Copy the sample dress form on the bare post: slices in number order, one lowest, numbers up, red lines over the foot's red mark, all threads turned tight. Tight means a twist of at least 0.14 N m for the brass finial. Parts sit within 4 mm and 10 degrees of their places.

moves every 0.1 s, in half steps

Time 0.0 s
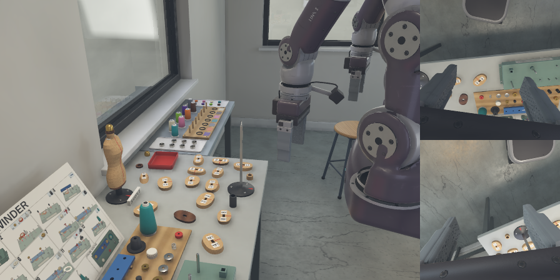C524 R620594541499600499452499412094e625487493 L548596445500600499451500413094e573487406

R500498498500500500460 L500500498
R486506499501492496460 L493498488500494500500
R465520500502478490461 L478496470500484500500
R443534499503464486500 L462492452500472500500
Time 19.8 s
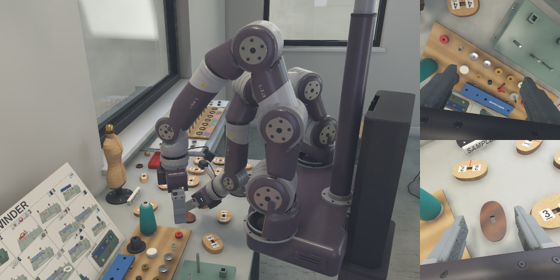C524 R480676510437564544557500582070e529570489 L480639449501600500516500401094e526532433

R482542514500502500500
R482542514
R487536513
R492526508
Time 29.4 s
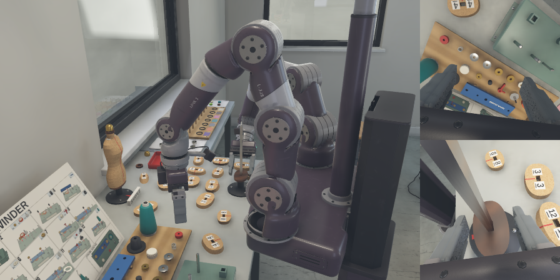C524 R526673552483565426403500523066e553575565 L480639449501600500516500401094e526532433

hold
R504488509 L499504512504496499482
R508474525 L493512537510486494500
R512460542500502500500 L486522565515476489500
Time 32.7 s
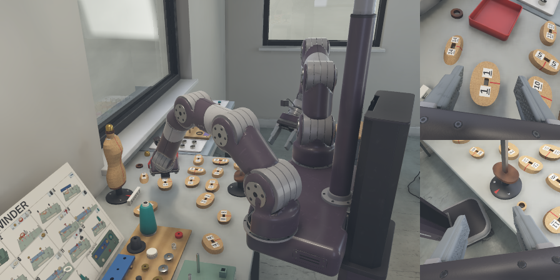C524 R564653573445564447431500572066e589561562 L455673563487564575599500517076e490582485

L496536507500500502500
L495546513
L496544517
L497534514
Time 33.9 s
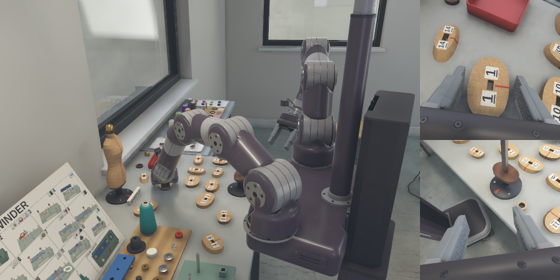C524 R564653573445564447431500572066e589561562 L453686569487564576599500516058e488597489

L500498498500500500460
L500498498500500500490
L500498498500500500490
L501498496500500500490
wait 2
L502498499
hold
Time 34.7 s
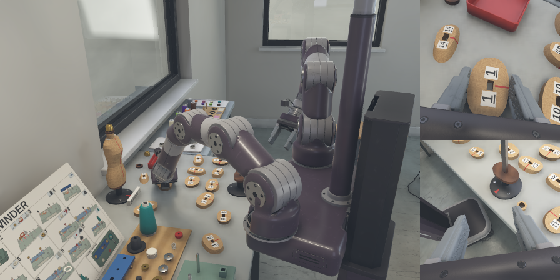C524 R564653573445564447431500572066e589561562 L453686569487564575599500516057e488596489

hold
L500498498
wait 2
L500472498
L503444497
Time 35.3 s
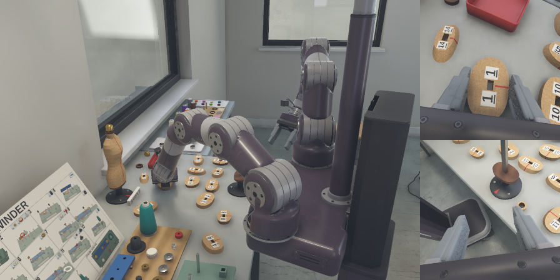C524 R564653573445564447431500572066e589561562 L453685569487564575599500516057e488595489

L514418491500504500500
L528404486498508500500
L544396478499512498500
L558396471497516495500
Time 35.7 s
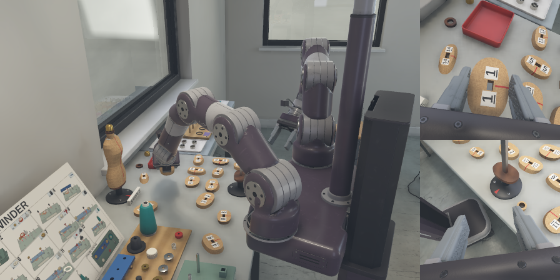C524 R564653573445564447431500572066e589561562 L458666566490565576599500512057e492577484

L566398465497518497500
L569400463499518498500
L569400463499518498500
L571400462499518498500
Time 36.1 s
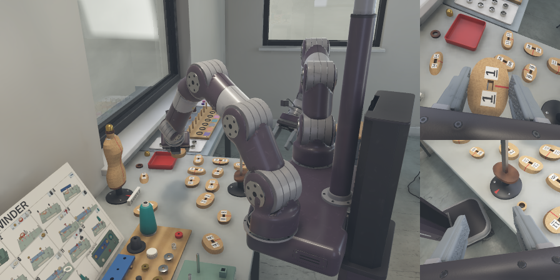C524 R564653573445564447431500572066e589561562 L472644559500565576600499500057e501557475

L571402460499518498500
L572404458500518498500
L572404458500516500500
L572406458500516500500
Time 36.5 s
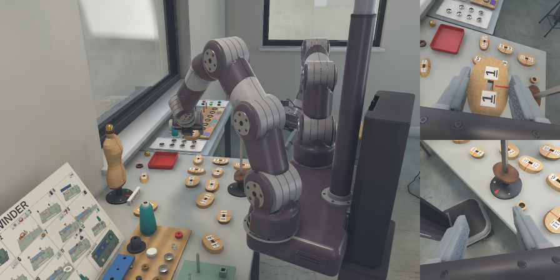C524 R564653573445564447431500572066e589561562 L486623550509565575599499489057e512542462

L570412459500516500500
L563422462502514500500
L551438467502510500500
L537454474500508498500
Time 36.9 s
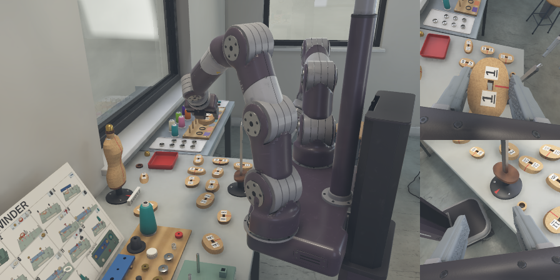C524 R564653573445564447431500572066e589561562 L499607542515564575598501480057e523535448

L520474484
hold
L502498499500502500500
hold
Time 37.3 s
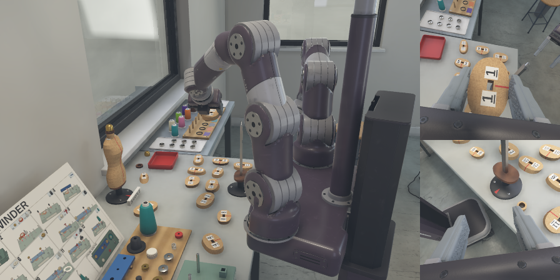C524 R564653573445564447431500572066e589561562 L502604540517564575598500478057e525534446

L504500499
L524504512
L547510528
L568518541
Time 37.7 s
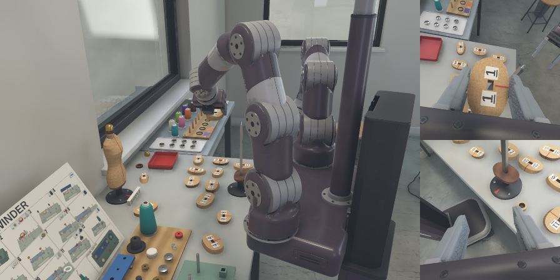C524 R564653573445565447431500572066e589561562 L507605544517565574597500478057e526534447

L581520548
L579518546
L567516537
L549512526
